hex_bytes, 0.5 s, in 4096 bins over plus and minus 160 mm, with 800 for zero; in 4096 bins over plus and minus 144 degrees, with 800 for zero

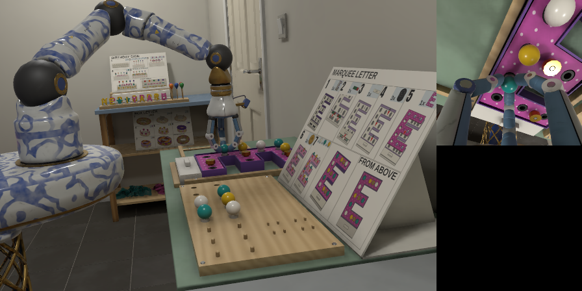R -2 268 1211, -1 100 1, 14 1 -99, 20, tips 0 -17 145, 15 9 144, -16 10 145. Base. Camera 304, -2 21 98, 100 7 0

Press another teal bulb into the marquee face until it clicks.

80480D73F800800800CEB80078082088D84D82D76C84A833800800800
